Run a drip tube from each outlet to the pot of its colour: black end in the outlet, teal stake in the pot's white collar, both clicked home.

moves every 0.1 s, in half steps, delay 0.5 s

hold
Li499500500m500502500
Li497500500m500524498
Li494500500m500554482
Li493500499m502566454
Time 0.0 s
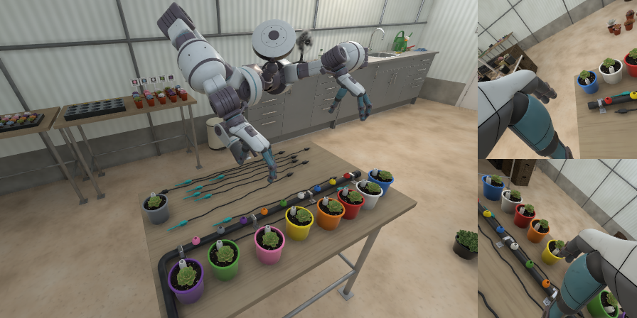C532 R512609410499600500574500433119t521486652i530630654m506630655e438500509 L622591488500600500426500567119t521513652i530370654m506370654e674551596

Lm503547449
Lm502520464
hold
Lm500501492
Lm500500494
Ri499500500m500498500
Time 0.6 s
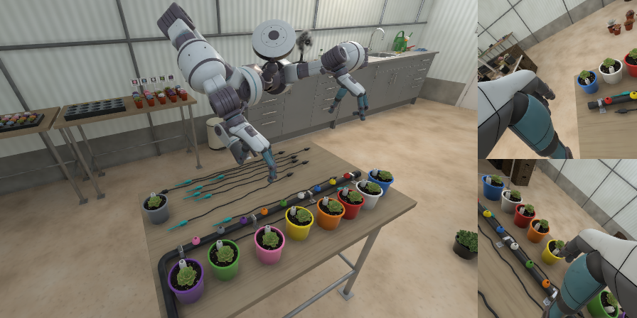C532 R512609410499600500574500433119t521486652i530630654m506630655e438500509 L622591488500600500426500567094t521514652i524372654m506426634e674551596

Ri497500500m500476498
Ri494500500m501446482
Ri493500499m502434454
Rm502453449
Rm502480464
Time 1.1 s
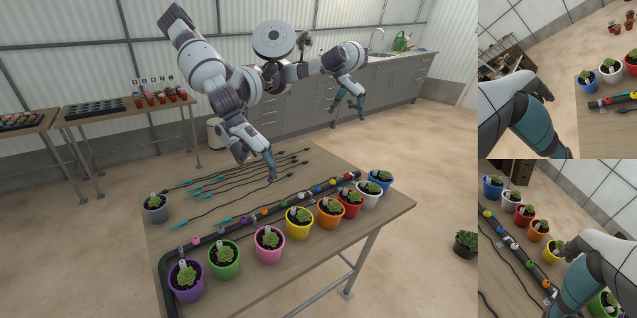C532 R512609410499600500574500433119t521486652i530630654m506630655e438500509 L622591488500600500426500567083t521514652i522374654m508446594e674551596

hold
Rm500498492
Rm500500494
R500496500 L500496500
R500488500e512478502 L500488500e498492500
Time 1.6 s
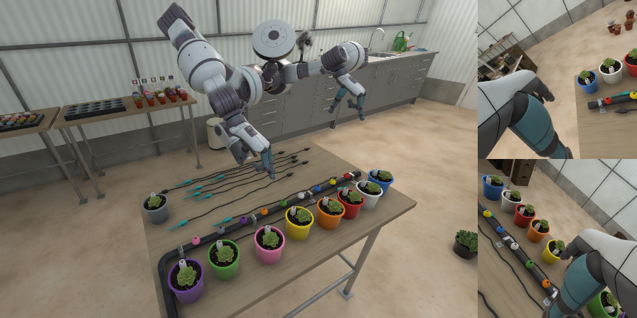C532 R512609410499600500574500433086t521486652i522626654m507559612e438500509 L622591488500600500426500567083t521514652i522374654m508446593e674551596

R500476500e521460503 L498476500e498482500
R500464500e523448504 L500464502e496470503
R498456502e519446505 L500456502e494462503
R498446500e520440509 L500444500e493454505
R500444500e518440509 L498442500e492454503
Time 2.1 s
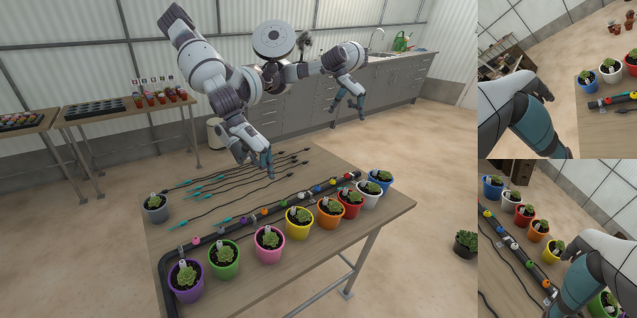C532 R512608410499600500574500433083t521486652i522625654m508554593e438500509 L622591487500600500426500567083t521514652i522374654m508446593e674551596

R500452500500500498500e513446506 L500450500e494456503
R500452500e511448504 L500454500500500498500e495456505
R500454498e511450504 L500454500e495454505
R500456498e509452503 L498456500e495456505
R498456500e509452503 L500456500e495456505
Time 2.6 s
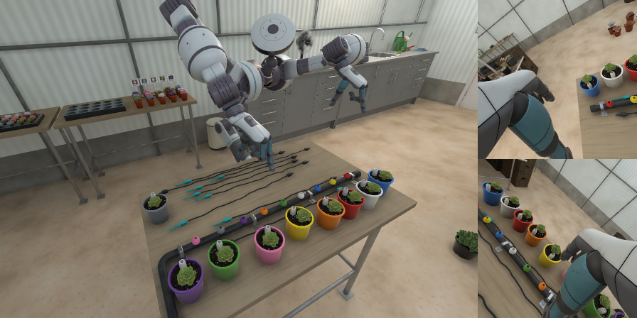C532 R512599410499600500574500433083t521486652i522625654m508554593e443488511 L622581488500600500426500567083t521514652i522374654m508446593e673543597

R500456500e507452503 L500456500e495456505
R500458500e506454501 L500458500e495456507
R500458500e507452503 L500456500e495456507
R500452500498500500500e509450505 L500452500498500500500e495454507
R500454500e507450503 L500454500e493454507
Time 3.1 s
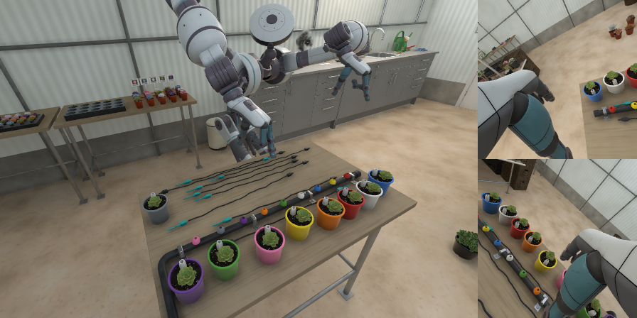C532 R512586410500600499574499433083t521486652i522625654m508554593e446475512 L622568488501600499426501567083t521514652i522374654m508446593e671532598

R500456502e506452501 L500456500e493452507
R500456500e506452499 L500456500e491452506
R500454500e506450501 L498454500e491450506
R498454500e508450501 L500454500e491450508
R500456500e508450499 L500456500e489450508
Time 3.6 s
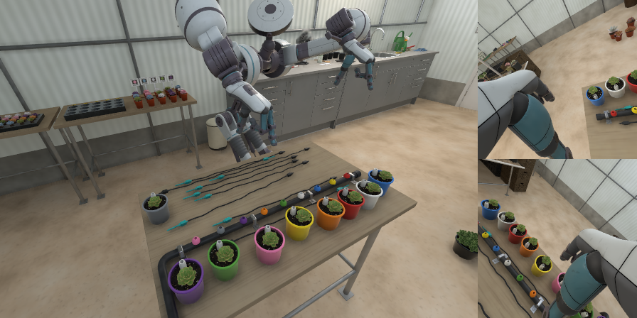C532 R512575410500600499574499433083t521486652i522625654m508554593e448463512 L622557488501600499426501567083t521514652i522374654m508446593e669520599

R500458500e510450496 L500460500e489452508
R500460500e510450496 L500462500e488450510
R500468498e511452492 L502468500e488454510
R500480498e512460488 L502480500e489464510
R502494498502500502500e514476489 L502496498502500502500
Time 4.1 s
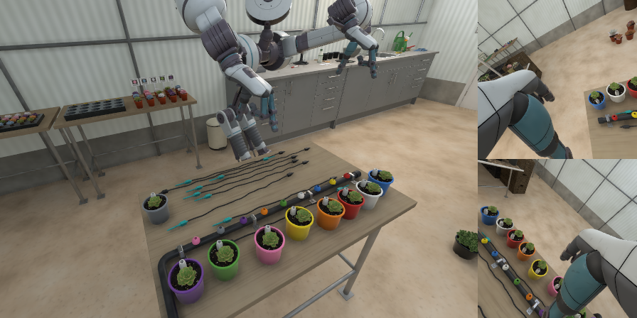C532 R512563410500600499574499433083t521486652i522625654m508554593e450450513 L622545488501600499426502567083t521514652i522374654m508446593e667508601

Re513492494 L502508498
R502506500
hold
hold
R496494503
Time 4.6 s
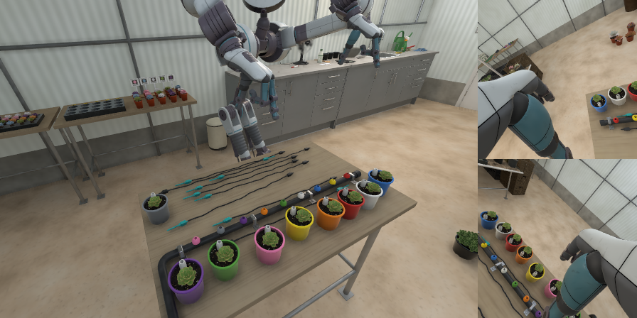C532 R512554410500600499574499433083t521486652i522625654m508554593e452438511 L622536488501600499426502567083t521514652i522374654m508446593e664496603

hold
B500498499
B501495497
B503491494
B504487492
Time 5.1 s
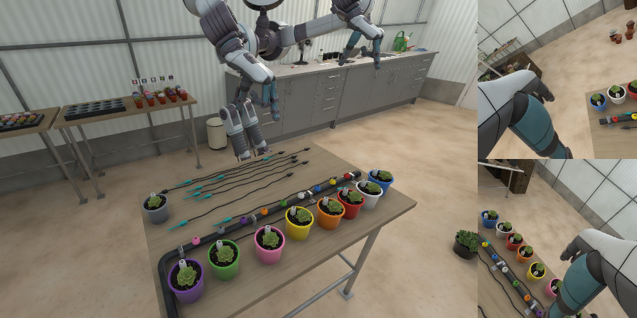C532 R512555410499600500574500433083t521486652i522625654m508554593e454437510 L622538487500600500426500567083t521514652i522374654m508446593e664496603

B504483490
L497500496 B505479487
B506476485
B507472483
B508469482
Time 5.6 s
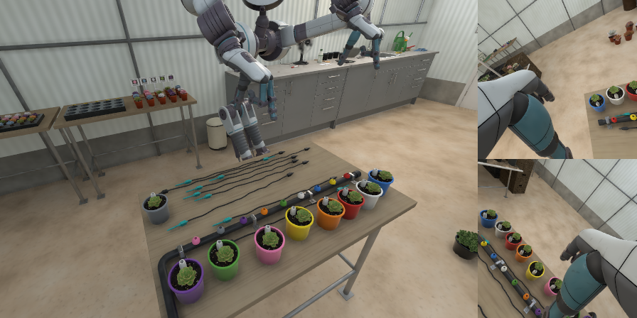C532 R510555409499600500574500432083t521486652i522625654m508554593e452437509 L621537486500600500426500568083t521514652i522374654m508446593e663496600

B508467479
B509465478
B509463477
B510461476
B510459475
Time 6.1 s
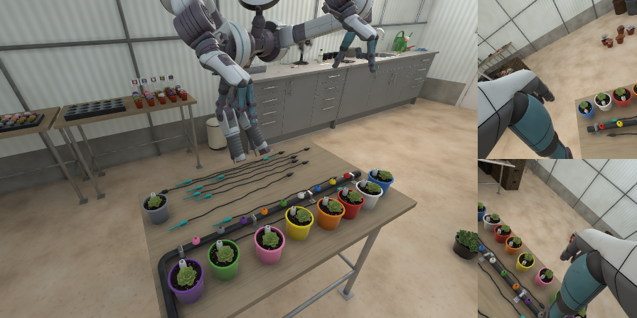C532 R494555399500600500571500429083t521486652i522625654m508554593e441437503 L608537471500600500430500571083t521514652i522374654m508446593e656496584

B510458474
B510458474
B510458474
B510459475
B510459475
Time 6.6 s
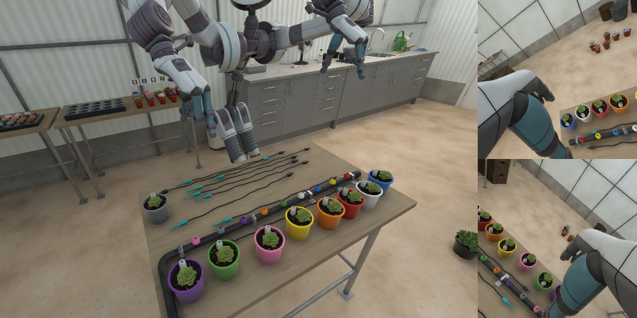C532 R467555385500600500565500424083t521486652i522625654m508554593e423437493 L587537448500600500435500576083t521514652i522374654m508446593e644496557

B509461476
B509462476
R500500500 B509464478
B508466479
B508469481
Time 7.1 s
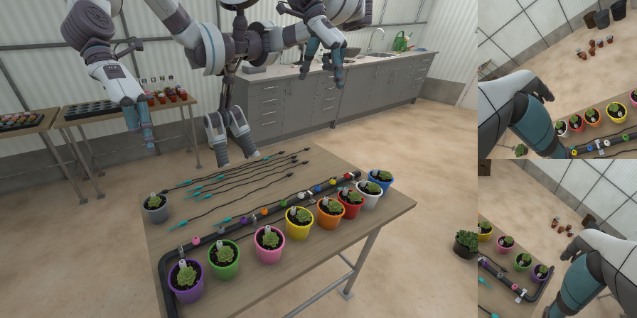C532 R435555372500600500558500418083t521486652i522625654m508554593e400437483 L559537423500600500442500582083t521514652i522374654m508446593e626496527

B507472482
B506475484
B505478487
B505482489
B504486491
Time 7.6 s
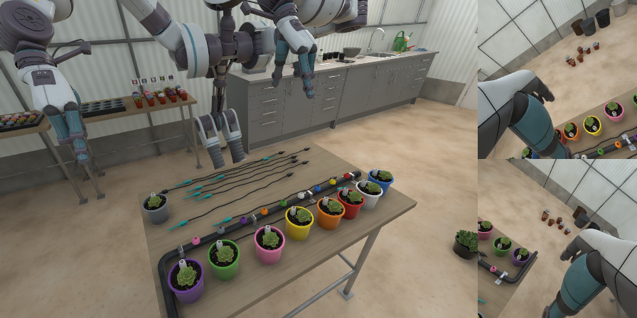C532 R405555362500600500551500414083t521486652i522625654m508554593e379437476 L533537404500600500449500586083t521514652i522374654m508446593e608496502

B503490494
B502494497
hold
hold
hold
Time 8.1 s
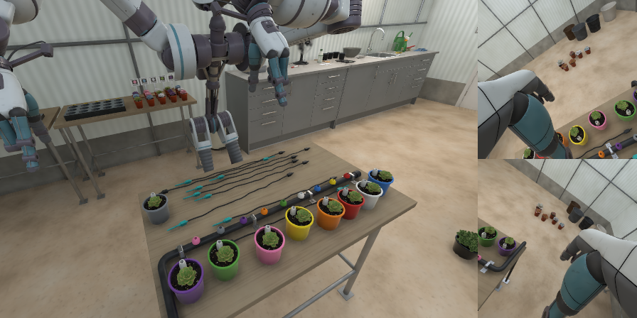C532 R385555358500600500546500411083t521486652i522625654m508554593e366437472 L515537392500600500454500589083t521514652i522374654m508446593e595496486

hold
hold
hold
hold
L498502500500500502500
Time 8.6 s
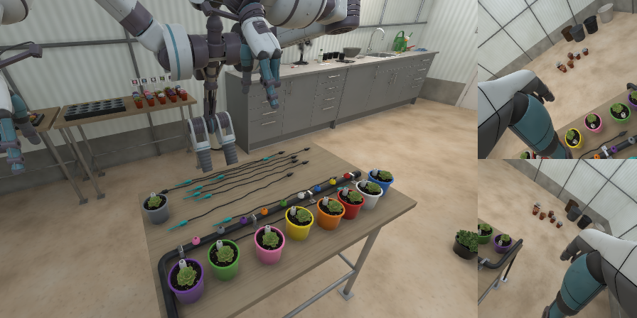C532 R380555357500600500545500411083t521486652i522625654m508554593e363437472 L511537390500600500455500589083t521514652i522374654m508446593e592496482

L494504503501500506500
L489510506502500512500
L481514509503500520500e513512508
L474518513504500526500e518520509
L468516517506500534500e520524511
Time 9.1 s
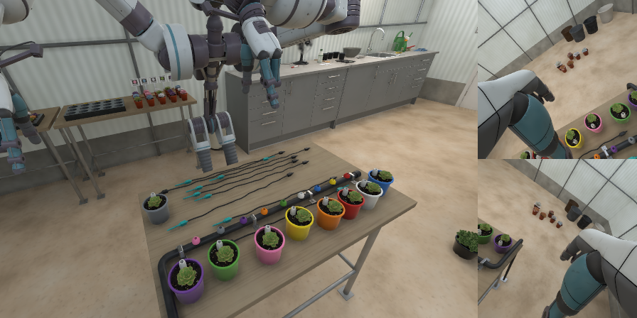C532 R380555357500600500545500411083t521486652i522625654m508554593e363437472 L511537390500600500455500589083t521514652i522374654m508446593e592496482

L463518522507498539500e527536514
L458514525508496545500e527536516
L450510529511494551500e529544517
L449504533514494559500e534550523
L447494537517492564500e537556526
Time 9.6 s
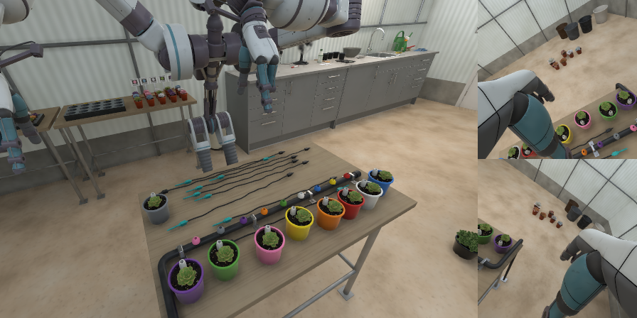C532 R381555357500600500545500411083t521486652i522625654m508554593e363437472 L507540391488599502455493589083t521514652i522374654m508446593e594499483

L450484539520488570500e540558532
L452468541523484575500e541562536
L459456543525482579500e541566540
L470440541530480584500e542570546
L484428537535478587500e541572550
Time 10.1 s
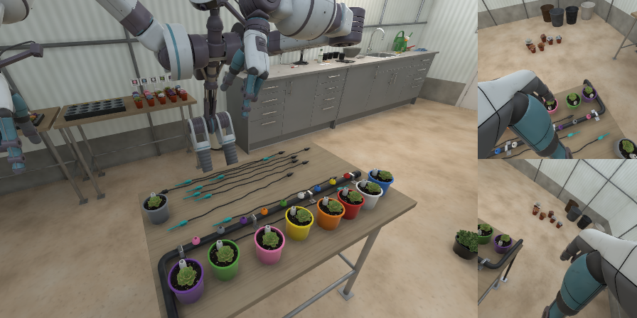C532 R380555357500600500545500411083t521486652i522625654m508554593e363437472 L494542399450586509460468586083t521514652i522375654m508446593e601509487

L503418530542476590500e538574555
L520412523546474592500e536576559
L543408515550474593500e535576565
L566412507553472597500e534576571
L591418499557472598500e533574578
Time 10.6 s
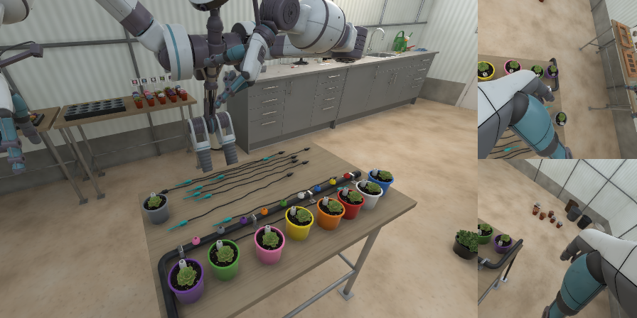C532 R381555357500600500545500411083t521486652i522625654m508554593e363438472 L481532409408537512482432571083t521514652i522375654m508446593e611523496

L612432493561472597500e530574580
L630448488563474599500e524570583
L643470484565474599500
L655494482565474599500
L660520485567474598500
